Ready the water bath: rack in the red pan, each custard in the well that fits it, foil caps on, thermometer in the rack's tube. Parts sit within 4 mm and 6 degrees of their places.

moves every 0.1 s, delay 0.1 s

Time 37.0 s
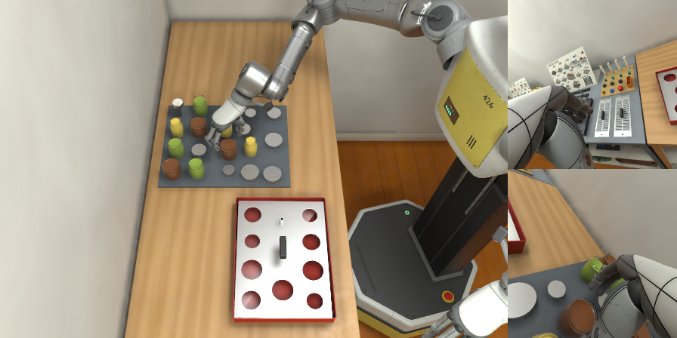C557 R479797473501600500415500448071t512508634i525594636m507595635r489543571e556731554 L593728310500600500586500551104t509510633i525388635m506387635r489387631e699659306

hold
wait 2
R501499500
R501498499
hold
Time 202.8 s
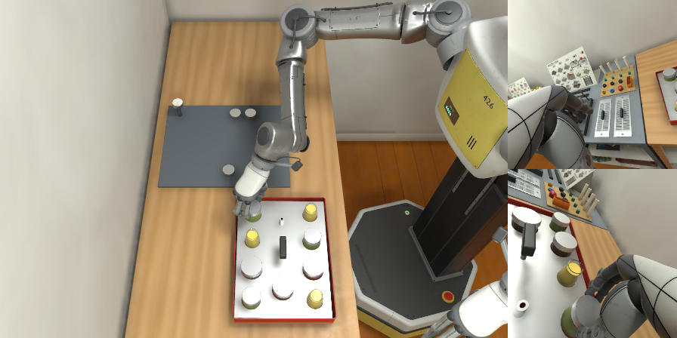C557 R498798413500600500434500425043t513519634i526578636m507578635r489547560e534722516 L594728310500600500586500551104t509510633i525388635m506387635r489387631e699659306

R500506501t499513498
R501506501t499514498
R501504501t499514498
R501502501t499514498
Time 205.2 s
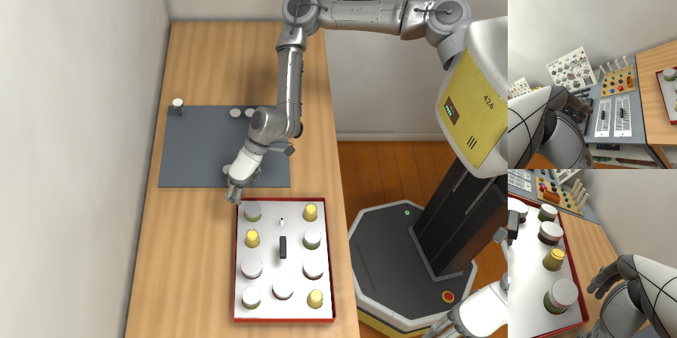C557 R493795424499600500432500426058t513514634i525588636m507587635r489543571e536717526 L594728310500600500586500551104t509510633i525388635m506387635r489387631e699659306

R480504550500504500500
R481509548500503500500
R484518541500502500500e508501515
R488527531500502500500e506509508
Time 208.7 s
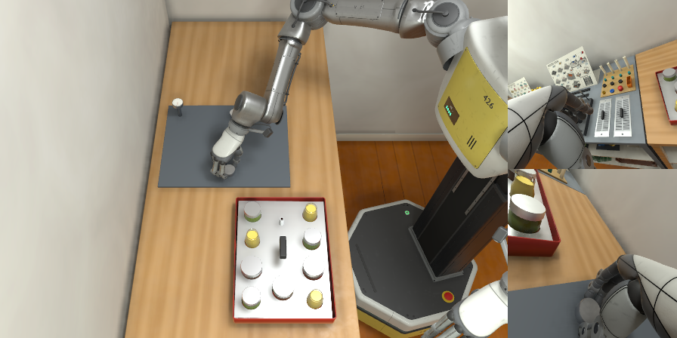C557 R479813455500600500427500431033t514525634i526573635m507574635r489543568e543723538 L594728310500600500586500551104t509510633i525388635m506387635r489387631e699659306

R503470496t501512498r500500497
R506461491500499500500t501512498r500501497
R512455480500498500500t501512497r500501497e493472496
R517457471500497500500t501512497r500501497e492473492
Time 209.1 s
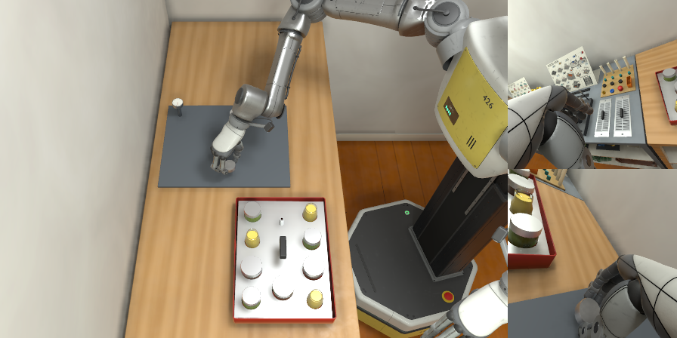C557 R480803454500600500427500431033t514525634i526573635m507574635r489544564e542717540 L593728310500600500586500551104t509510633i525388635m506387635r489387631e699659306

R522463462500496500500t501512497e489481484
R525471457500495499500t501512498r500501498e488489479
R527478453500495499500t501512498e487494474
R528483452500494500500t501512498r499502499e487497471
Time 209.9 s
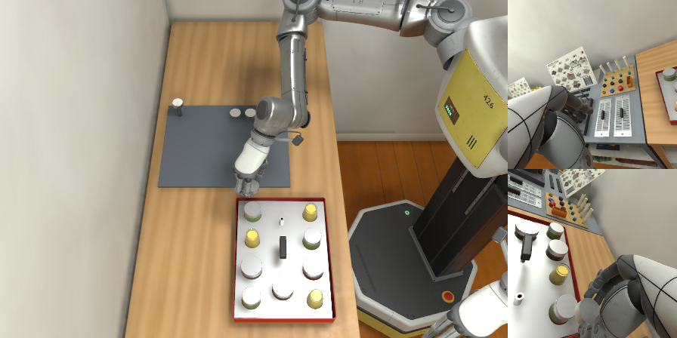C557 R500782419500600500438500422033t514525634i526573635m507573635r489547560e533708523 L594729310500600500586500551104t509510633i525388635m506387635r489387631e699659306

R529497450499492500500t501512498
R529499451499492500500t501512498e493505457
R529499451499493500500t501512498
R529500450500493500500t501512498
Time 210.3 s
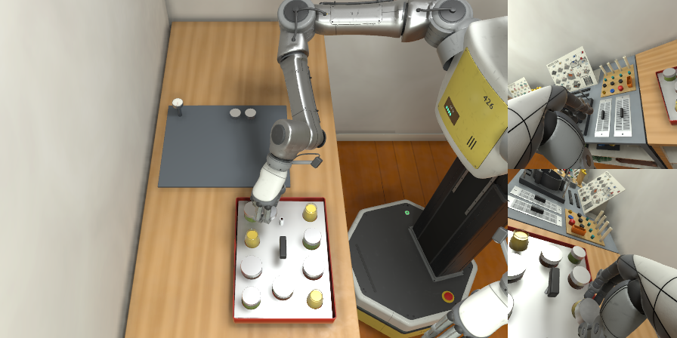C557 R510781400500600500446500416033t514525634i526573635m507573635r488547560e530710506 L594728309500600500586500551104t509510633i525388635m506387635r489387631e699659306

R529500451500493500500t501512498
R529500451499493500500t501512498e502505452
R529501451499493500500t501512498e504503451
R529502451499494501500t501513497
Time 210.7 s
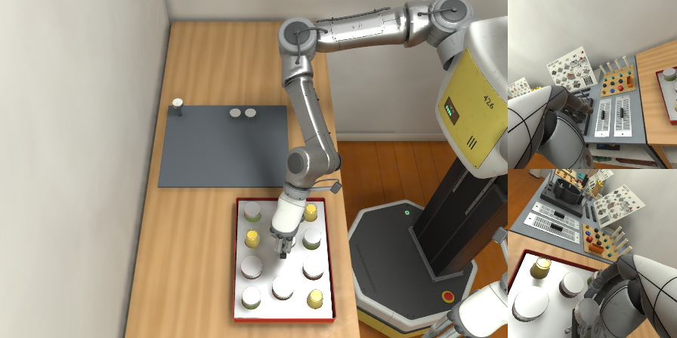C557 R521781379500600501454501411033t514525634i526573635m507573635r488547560e529712487 L594728309500600500586500551104t509510633i525388635m506387635r489387631e699659306

R529504451499494501500t501513497
R527505454499495500500t501512497
R523508462499496500500t501512498m499493498
R518510471t501512498e512508468
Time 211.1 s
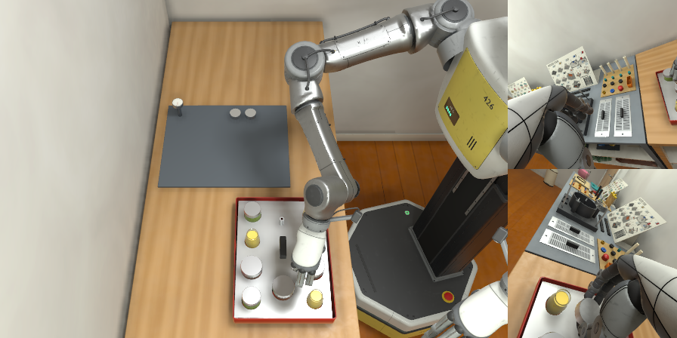C557 R534784356501600501463501407033t514525634i526573635m507573635r488547560e533715467 L594728309500600500586500551104t509510633i525388635m506387635r489387631e699659306

R510513484499499501500t501512498e509509481
R504513495t501513498
R501509501t501513498
Rt501513497
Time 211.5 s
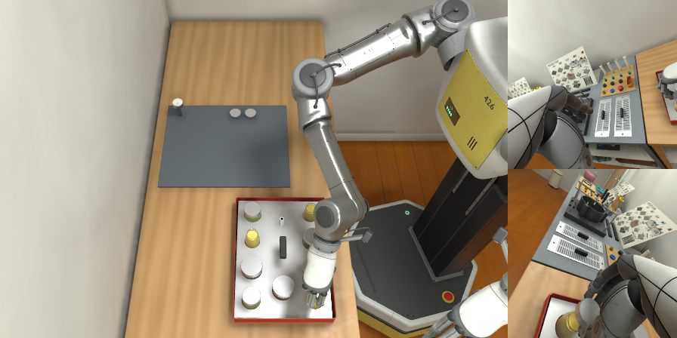C557 R539789347500600500465500406033t514525634i526573635m506573635r488547560e537718458 L594728309500600500586500551104t509510633i525388635m506387635r489387631e699659306

Rt501512497
Rt501512497
Rt501512498
Rt501512498
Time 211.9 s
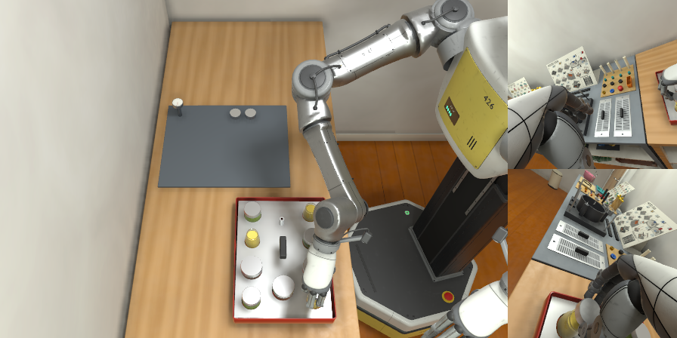C557 R539790347500600500465500406033t514525634i526573635m506573635r488547560e537719458 L594728310500600500586500551104t509510633i525388635m506387635r489387631e699659306

R500499502t500512498
Rt500513498
R501498502t500513497
R501498502t500513497
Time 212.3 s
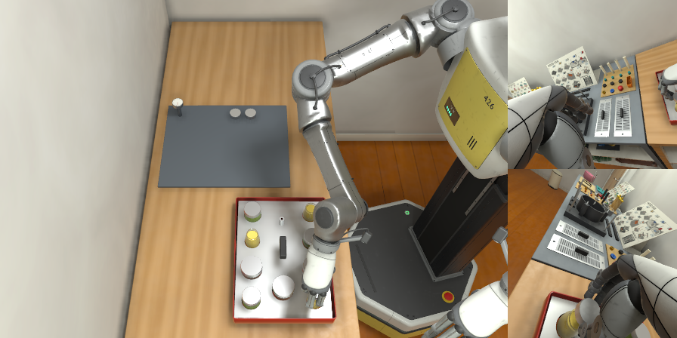C557 R539790348500600500465500406033t514525634i526573635m506573635r488547560e537719458 L594728310500600500586500551104t509510633i525388635m506387635r489387631e699659306

Rt500512497
Rt500512498
R501502502t500512498
R501508502t500512498
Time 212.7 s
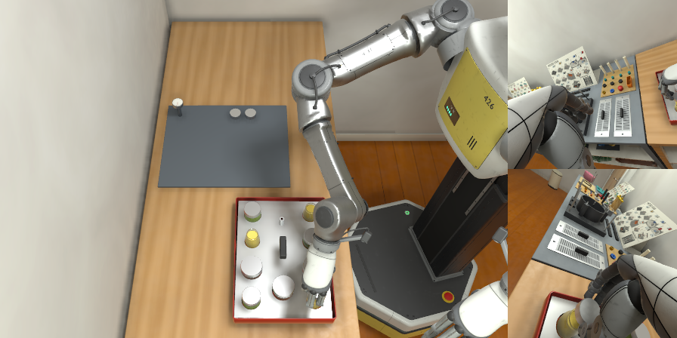C557 R539790348500600500465500406033t514525634i526573635m506573635r488547560e537719458 L594728310500600500586500551104t509510633i525388635m506387635r489387631e699659306

R501512502t500513497
R501512501t500513497
R501509501t500513497
R501507501t500512498
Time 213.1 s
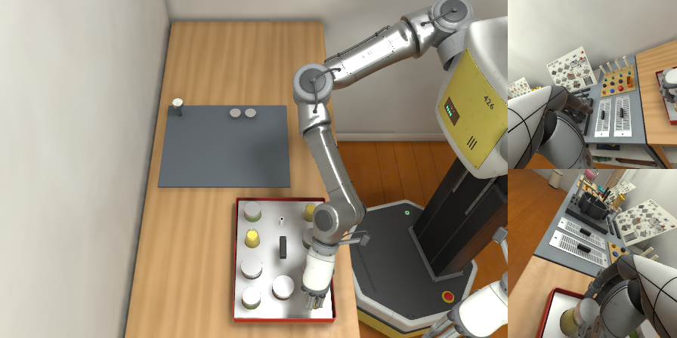C557 R539795348500600500465500406033t514525634i526573635m506573635r488547560e538722458 L594728310500600500586500551104t509510633i525388635m506387635r489387631e699659306

R501506502t500512498
R501506502t500512498
R501506502t500513497
R501506501t500513497
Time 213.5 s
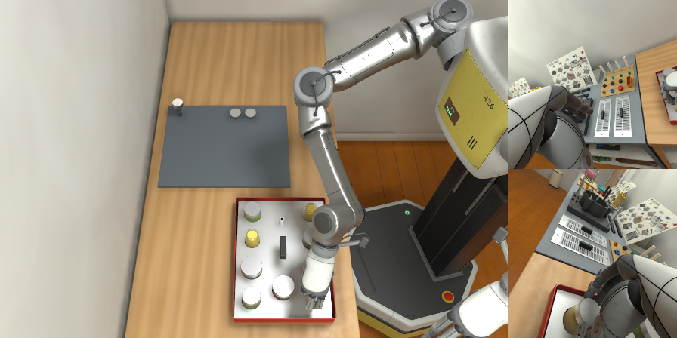C557 R539797348500600500465500406033t514525634i526573635m506573635r488547560e538725458 L594728310500600500586500551104t509510633i525388635m506387635r489387631e699659306

R501505501t500513497
Rt500512497
Rt500512497
Rt500512498
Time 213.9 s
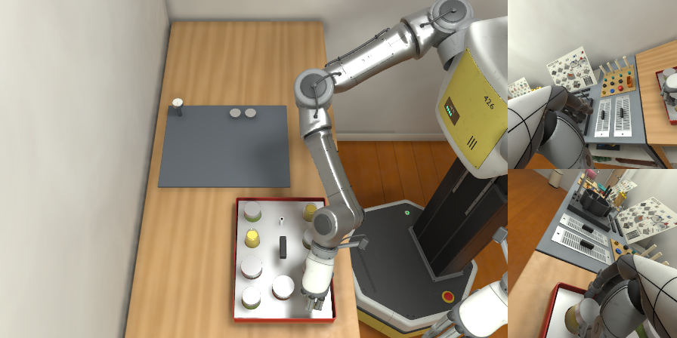C557 R539799348500600500465500406033t514525634i526573635m506573635r488547560e539726458 L594728310500600500586500551104t509510633i525388635m506387635r489387631e699659306

Rt500512498
Rt500506499i500497499m500497499
R501499501t500500499i500501500m500500501
Rt500499500m500501500
Ri500501500
Ri500501500m500501499
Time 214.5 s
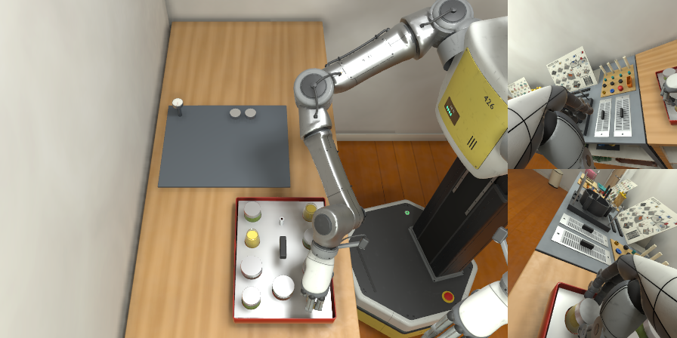C557 R539799348500600500465500406035t514523634i526574635m506574636r488547560e539726458 L594728310500600500586500551104t509510633i525388635m506387635r489387631e699659306

Rt500499500i500502500m500502500
Rt499496500i500505500m500505500
Rt499492500i500509500m500509500r500498505
R500493502t499492500i500511500m500511500r500499505
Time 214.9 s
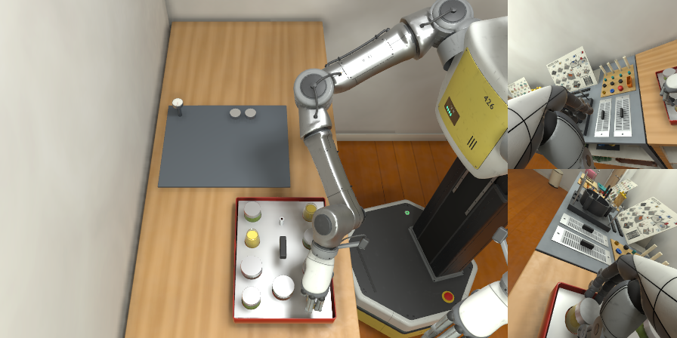C557 R539799348500600500465500406040t514521634i526577635m506577635r488547560e539726458 L594728310500600500586500551104t509510633i525388635m506387635r489387631e699659306

R500484503t499495500r500499506
R496478510t500499500r501499505
R491477524i500501500r501499505e488481519
R484480538r500498504e484479533
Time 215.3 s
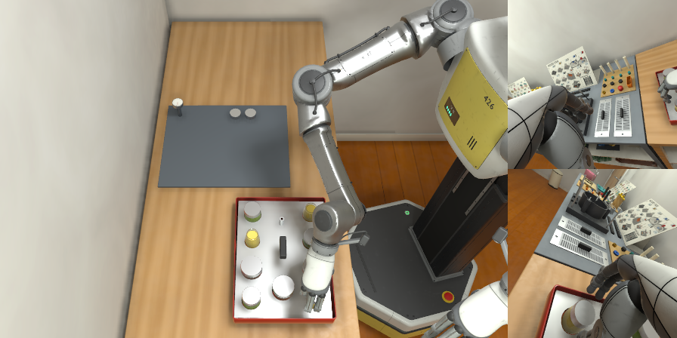C557 R539794349500600500465500406057t513514634i526587635m506587635r489545567e537723460 L594728309500600500586500551104t509510633i525388635m506387635r489387631e699659306

R479485548500501499500
R478491553501502499500
R478493555
R479496556501501500500
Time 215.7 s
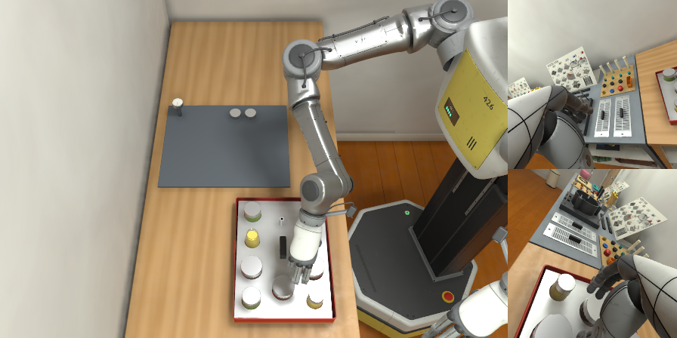C557 R531788367500600499464499407057t513515634i526587635m506588635r489543571e531717477 L593728310500600500586500551104t509510633i525388635m506387635r489387631e699659306

R479497556500502500500e497490552
R480498556e499487549
R481499557501502499500
R482500557501502499500
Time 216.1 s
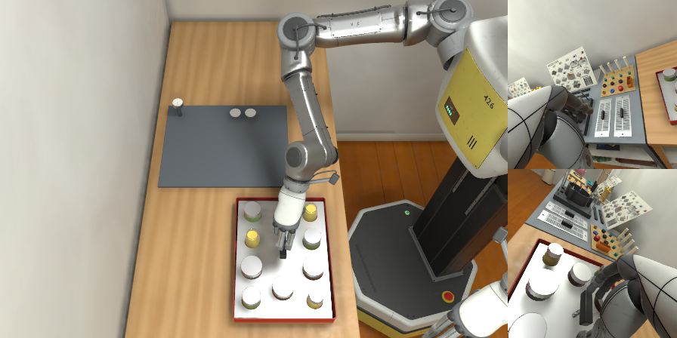C557 R523787386499600499462499407057t513515634i526587635m506588635r489543571e530713499 L594728310500600500586500551104t509510633i525388635m506387635r489387631e699659306

R482499557
R483500557500502500500
R484500558
R485500558501502499500e514484542
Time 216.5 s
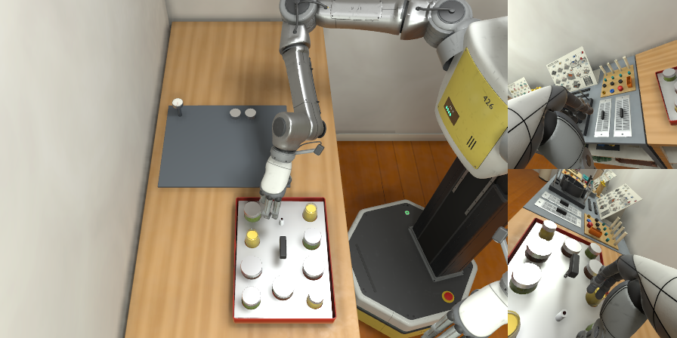C557 R514787412500600499460499409057t513515634i526587635m506588635r489543571e533710520 L594728310500600500586500551104t509510633i525388635m506387635r489387631e700659307

R486500558501502499500e515481538
R486500557500502500500e517481538
R487501558500502500500
R488501558500502500500
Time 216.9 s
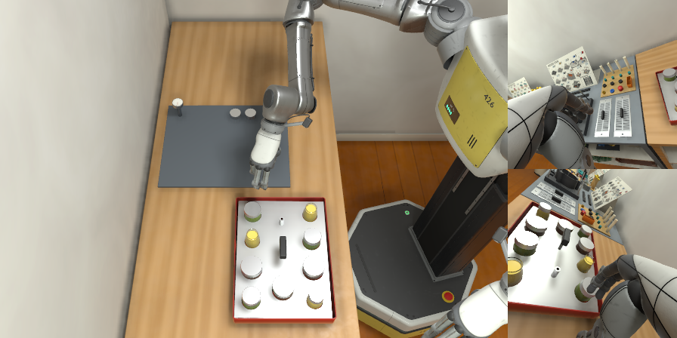C557 R509787433500600500457500410057t513515634i526587635m506588635r489543571e540703538 L594728310500600500586500551104t509510633i525388635m506387635r489387631e699658306

R489499558500502500500
R491503558501502499500
R491503558501502499500
R491504558500502500500e518478519
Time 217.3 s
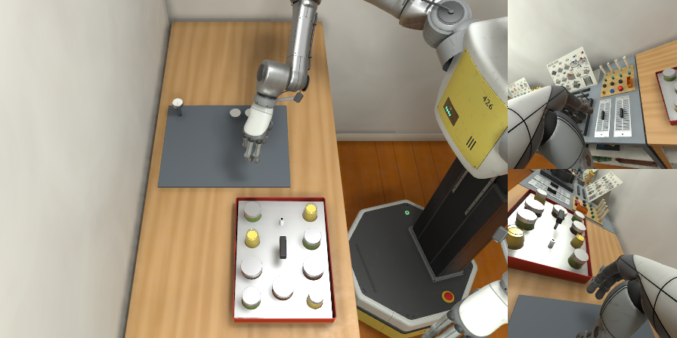C557 R503788459500600500455500411057t513515634i526587635m506588635r489543571e549697552 L594728310500600500586500551104t509510633i525388635m506387635r489387631e700660307

R492505558500502500500e516477515
R493507558501502500500
R494509557501502500500e510480506
R494512556e511488508
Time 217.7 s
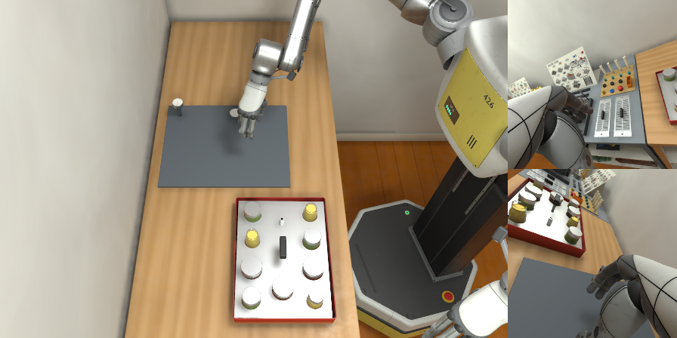C557 R500790483500600499452499412057t513515634i526587635m506588635r489543571e557688560 L594728310500600500586500551104t509510633i525388635m506387635r489387631e699659306

R495515556501501500500e513505513
R498522551501501499500
R499529545
R499531533
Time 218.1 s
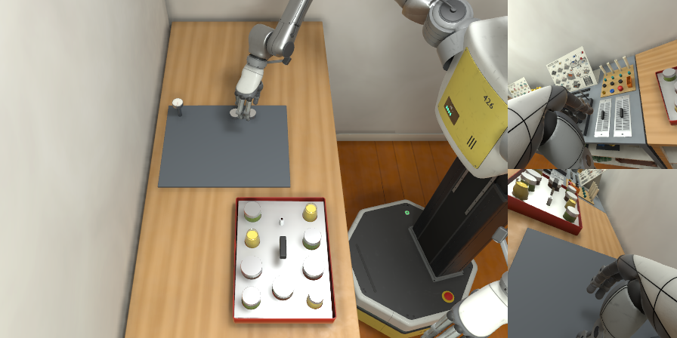C557 R497795503499600500451499413057t513515634i526587635m506588635r489543571e563688565 L593728310500600500586500551104t509510633i525388635m506387635r489387631e699659306

R500527517
R500518505
hold
R501501500
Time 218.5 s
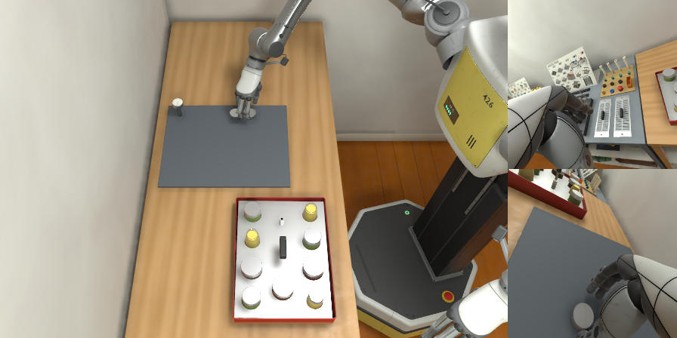C557 R497808515500600500450500413057t513515634i526587635m506588635r489543571e564698567 L593728310500600500586500551104t509510633i525388635m506387635r489387631e699659306

hold
hold
hold
hold
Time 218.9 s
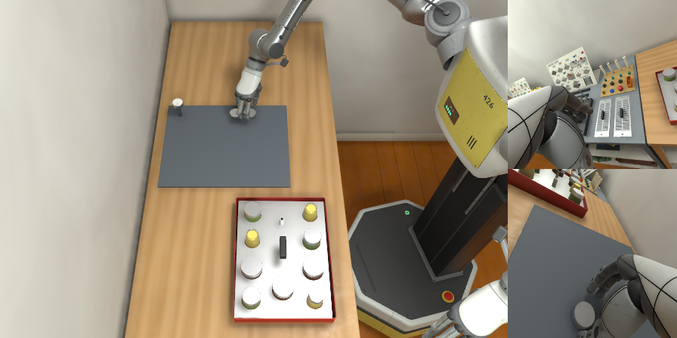C557 R497808515500600500450500413057t513515634i526587635m506588635r489543571e564698567 L594728310500600500586500551104t509510633i525388635m506387635r489387631e699659306

R501499498
hold
hold
hold
